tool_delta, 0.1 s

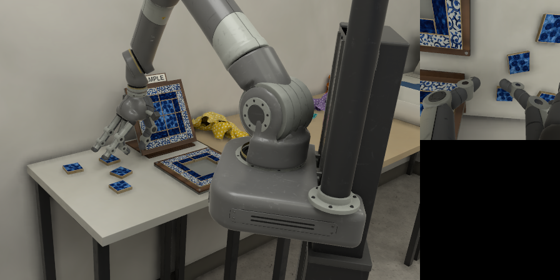R -203 612 1381, -5 100 6, -73 0 -69, 36, tips 0 -31 176, 30 125 157, 0 29 178, -30 123 158. Base. Camera 1482, 2 39 92, 100 -6 0

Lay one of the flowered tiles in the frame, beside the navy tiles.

R455536505500506498501t500500500i500500500m500500500r500502498 B500500500
